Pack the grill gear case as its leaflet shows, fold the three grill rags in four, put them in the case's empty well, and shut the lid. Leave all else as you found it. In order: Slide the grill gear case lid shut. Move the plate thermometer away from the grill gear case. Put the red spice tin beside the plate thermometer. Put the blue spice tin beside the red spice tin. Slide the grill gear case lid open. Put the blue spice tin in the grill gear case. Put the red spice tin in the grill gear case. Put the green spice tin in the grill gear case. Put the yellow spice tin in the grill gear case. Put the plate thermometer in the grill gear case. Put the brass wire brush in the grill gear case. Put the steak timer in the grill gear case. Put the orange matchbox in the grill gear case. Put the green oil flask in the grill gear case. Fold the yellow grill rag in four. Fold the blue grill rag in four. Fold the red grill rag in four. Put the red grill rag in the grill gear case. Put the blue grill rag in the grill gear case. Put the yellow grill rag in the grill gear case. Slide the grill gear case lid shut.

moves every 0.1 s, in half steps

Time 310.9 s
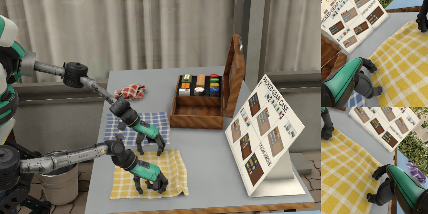C527 R483719518502600500600498510049t515515624i524579625m507579625r490540566l479539560e387657471 L483718576502600500400502504050t515485624i524421625m506420625r490460566l479461559e404663644

L500508500
hold
hold
Rt500499500
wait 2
Rt500505500i500494500m500494500 Lt500495500i500506500m500506500
Rt500511500i500489500m500489500 Lt500489500i500511500m500511500
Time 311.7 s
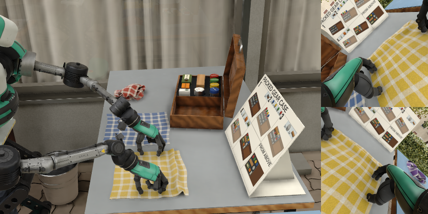C527 R483719518502600500600498510046t515515625i524576625m507576625r490540566l479539560e387657471 L483718576502600500400502504047t515485624i524424625m506423625r490460566l479461559e404663644

R500506500t501505500i500498500m500498500r500500499l500500499 Lt500496500i500501500m500502500
R501506498t501501500i500499500m500499500r500501500l500499500 Lt501491499i500502499m500502499r500500497l500500498
Rt500504500i500497500m500497500 Lt501492499i500502499m500502499
Rr500500501 L502506501r500500497l501500497
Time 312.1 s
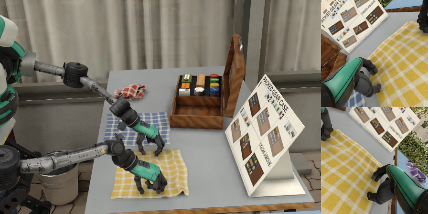C527 R483719518502600500600498510037t515519625i524571626m507571625r490541566l479539560e387657471 L483718576501600500400502504033t515476624i524428625m506428624r490460563l479461557e404663644

Rt500505500 Lr500500497
Rt500503500i500499500m500499500 Lt501496500i500502500m500502500l501499498
Rt501507498i500497499m500497499r500500498l500501499 Li500502500m500502500r500500497l500500498
Rt500503500i500499500m499500500r500500499l500501500 L500506500t500497500m500502500r500500497l500500498
Rt500504500i500498500m500498500 Lt500497499i500502500m500502500r500499498l500499498
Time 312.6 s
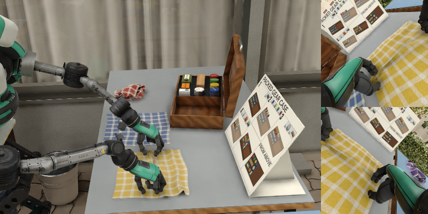C527 R483719518502600500600498510028t515525624i524567625m506567625r490540565l479539559e387657471 L483718576502600500400502504026t515472624i524431625m506431624r490460560l479461554e404663644

R500506500t500506499i500497499m500498499r500500498l500500498 L501508503t500497499i500502500m500502500r500499498
Rm500496499r500500497 Lt501497500i500502500m500502500l500499499
Ri500498500l501500497 Lr500499499l500499499
Rt500501500m500499500r500500497l501501498 Li500502500m500501500
